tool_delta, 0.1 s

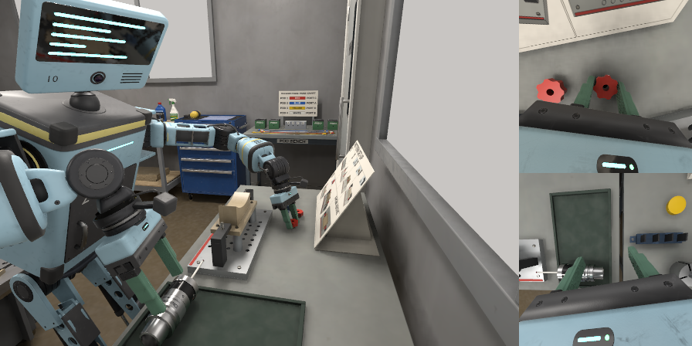R -158 316 380, 39 92 -2, -3 -1 -100, 78. L 110 495 913, 28 94 -22, -59 -1 -80, 38. Base. Camera 508, -1 32 95, 100 2 0

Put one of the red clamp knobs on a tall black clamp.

L502501494500500500490 B500500500
